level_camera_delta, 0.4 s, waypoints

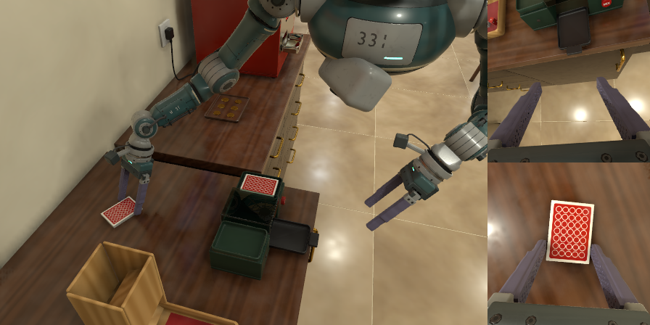R -309 716 658, -28 91 -30, -73 0 68, 65. L 277 593 516, -59 81 -5, 25 25 94, 80. Camera 733, 0 66 75, 100 0 0

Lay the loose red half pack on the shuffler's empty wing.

R502486499500500500494 L493509500504500498500
